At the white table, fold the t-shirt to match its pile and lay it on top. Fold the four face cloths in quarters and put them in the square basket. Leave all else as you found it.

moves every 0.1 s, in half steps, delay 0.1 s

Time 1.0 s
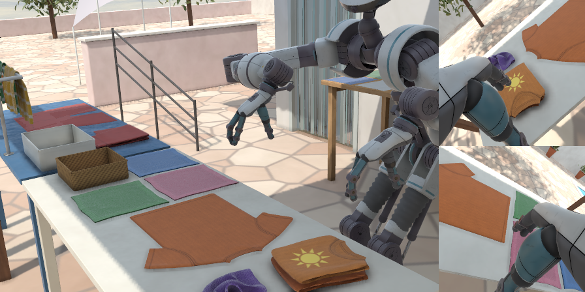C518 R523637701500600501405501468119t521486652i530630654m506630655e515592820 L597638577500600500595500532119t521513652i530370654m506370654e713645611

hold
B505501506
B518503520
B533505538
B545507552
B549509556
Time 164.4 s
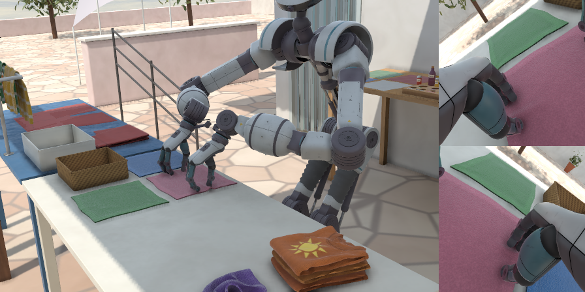C518 R447682754499600499415499448035t521528653i529582655m506584654e463628885 L475680708498600499585502552032t521470654i530418655m506418655e602641671

R498506501t500505500i500494500m500495500 Lt500493500i500507500m500506500
Rt500506500i500494500m500495500 Lt500493499i500507499m500506499
Rt500506500i500494500m500495500 Lt500493499i500508499m500506499
Rt500506500i500493500m500495501 Lt500493500i500507500m500505500
R498506501t501506499i500493499m500496500 Lt500495500i500506500m500504500
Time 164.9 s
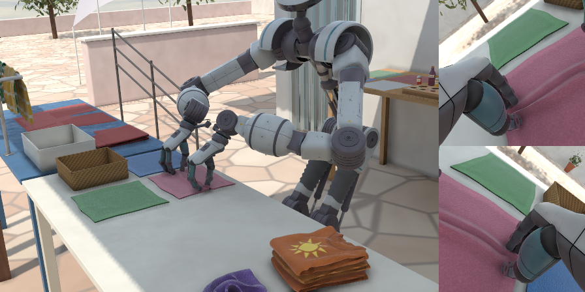C518 R447682754499600499415499448020t521534654i529574655m506576654e463628885 L475681708498600499585502552013t521461653i530428655m506427654e602641671

Rt501507499i500493499m500495500 Lt500495500i500506500m500504501
Rt500506500i500494500m500495500 Lt500493499i500508499m500505500
Ri500495500m500495500 Li500508499m500505500
Rt500503500i500494500m500495500 Lt500498500m500506500
Rt500501499i500493499m500494499 Lt500498499i500503499m500506499
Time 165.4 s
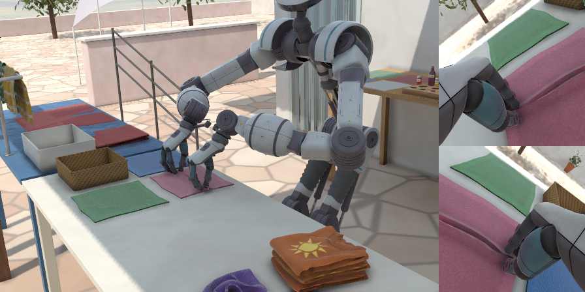C518 R447682754499600499415499448009t521538654i529566655m506570655e463628885 L474680708498600499585502552006t521460654i530434656m506432656e602641671

Rm500494499 Lm500504499
Ri500497499m500494499 Lt501482495i500512496m500505497
Rm500494499 Lt503469490i499521492m501509495
R501498502t501511498i500493498m500498499 L501500502t505459483i498527487m501512493
R501486502t502525493i499485494m501494496 L500488500m501512494
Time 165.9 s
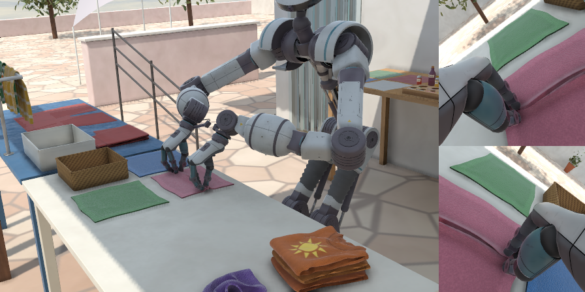C518 R447682754499600499415499448006t521536654i530562655m506563655e463628885 L475680708498600499585502552001t522459654i532439655m506435654e602641671

R498470501t504537486i499477489m501491494 L500474500
R498456501501500502500t505537485i499475488m501489494 L501460497i497525488
R499448503 L501450497t505461483e491478489
R501446502499500503500t505537485i499475488 L501444497m501511494e488476488
R499442503497500503500 L499442498498500501500t505460483e488478488
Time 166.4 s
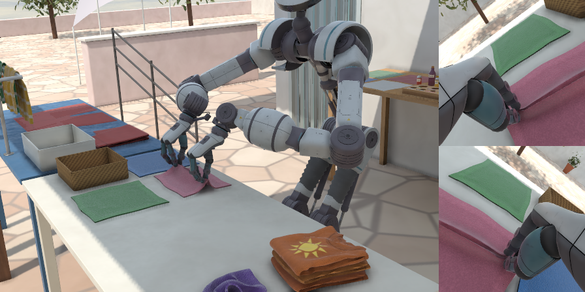C518 R447672755498600499415498448000t521541653i529562655m506561653e461624885 L475670708498600499585502552000t521458654i531438655m506437654e600637669

R498442501497500503500t505538484m501490495e487474501 L499442498497500503500e489480489
R496442502498500505500e487472501 L499442498496500506500e492480490
R498442501499500507500 L498444496496500506500
R497446499497500508500 L498446496496500506500
R497450499496500506500 L498450496496500506500
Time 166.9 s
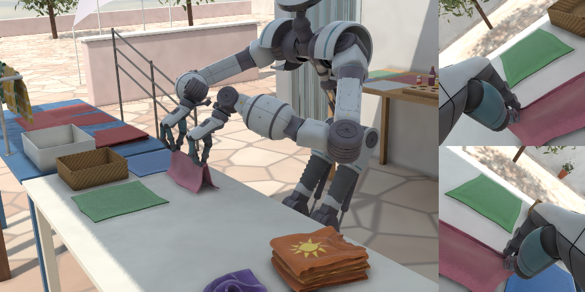C518 R446656754493600496415492448000t522541653i530562655m507561653e459618884 L474655708493600496585508552000t521457654i531438655m505437654e597632667

R496456500496500506500 L497456497494500507500
R496462500496498506500 L497462499494500507500
R498476501498498505500 L499476498
R498490501499500503500 L501490497
L501500497500500500500
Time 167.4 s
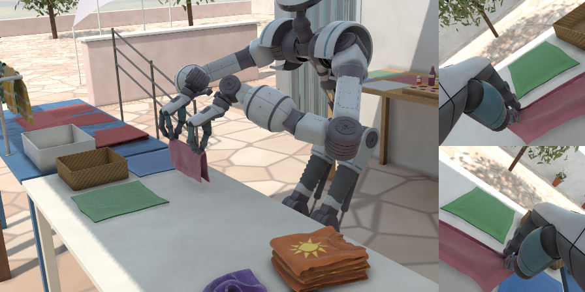C518 R446646754488599493416486448000t522541653i530562655m507561653e458616885 L474645707488599493585514551000t521457654i531438655m505437654e596630666

hold
hold
L500500500
hold
hold
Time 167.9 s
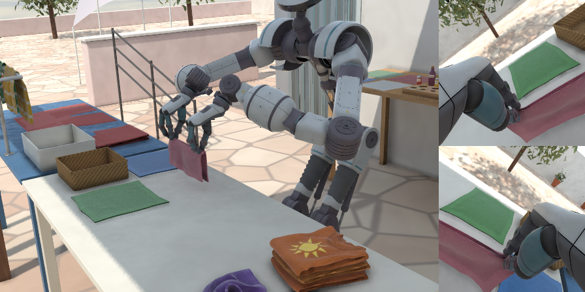C518 R445646754488599493415486448000t522541653i530562655m507561653e458616885 L473644707488599493585514552000t521457654i531438655m505437654e596630666

hold
hold
hold
hold
hold
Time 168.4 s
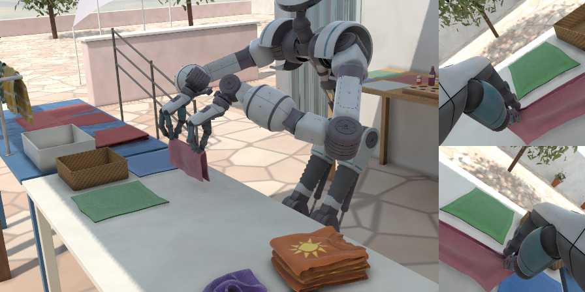C518 R445646754488599493415486448000t522541653i530562655m507561653e458616885 L473645707488599493585514552000t521457654i531438655m505437654e596630666

hold
hold
hold
hold
hold
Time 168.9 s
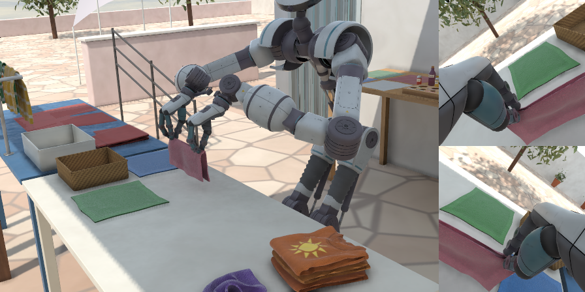C518 R445646754488599493415486448000t522541653i530562655m507561653e458616885 L473645707488599493585514552000t521457654i531438655m505437654e596630666

hold
hold
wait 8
R492502486499500503500e495496489 L495502483497500503500
R485502469498500505500 L488504466496500506500e516492491
R485504459497500508500 L484506457497500508500e522492491
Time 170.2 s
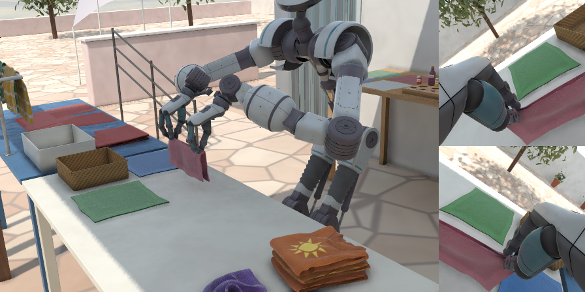C518 R444646752487599492416485449000t522541653i530562655m507561653e457615882 L473645705486599491584516551000t521457654i531438655m505437654e597630665

R486508456493500509500 L485508454495500509500
R489512459492500512500 L490510456493500509500
R494514464493500514500 L496514460492500512500
R502516469491500515500 L504516468491500515500
R512522476489500515500 L511522474490500517500
